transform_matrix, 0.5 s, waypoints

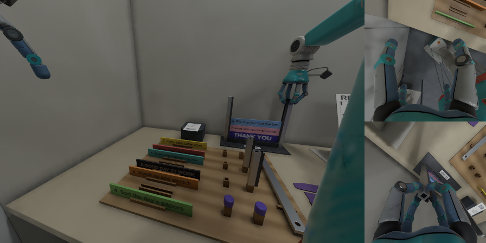R 192 -793 228, 1 3 -100, 91 42 2, 22, tips 0 -18 123, 14 0 123, 0 18 123, -15 0 123. L 418 6 325, 0 0 -100, 0 -100 0, 126, tips 0 73 123, 73 0 123, 0 -73 123, -73 0 123. Base. Head -46 17. Camera 142 -67 310, 66 -68 -30, -72 -70 0
right matrix: -0.424 0.906 0.007 0.192 0.905 0.424 0.027 -0.793 0.022 0.018 -1.000 0.228; gripper: 0.022; thumb: 0.000 -0.018 0.123; index: 0.014 0.000 0.123; middle: 0.000 0.018 0.123; ring: -0.015 0.000 0.123
left matrix: 1.000 0.000 -0.002 0.418 0.000 -1.000 0.001 0.006 -0.002 -0.001 -1.000 0.325; gripper: 0.126; thumb: 0.000 0.073 0.123; index: 0.073 0.000 0.123; middle: 0.000 -0.073 0.123; ring: -0.073 0.000 0.123
base: 0.000 0.000 0.000
head: -0.800 0.302

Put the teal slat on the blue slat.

right matrix: -0.393 0.919 0.007 0.206 0.919 0.393 0.026 -0.774 0.021 0.017 -1.000 0.276; gripper: 0.039; thumb: 0.000 -0.027 0.123; index: 0.026 0.000 0.122; middle: 0.000 0.026 0.123; ring: -0.025 0.000 0.123
left matrix: 1.000 0.000 -0.001 0.419 0.000 -1.000 0.000 0.006 -0.001 0.000 -1.000 0.325
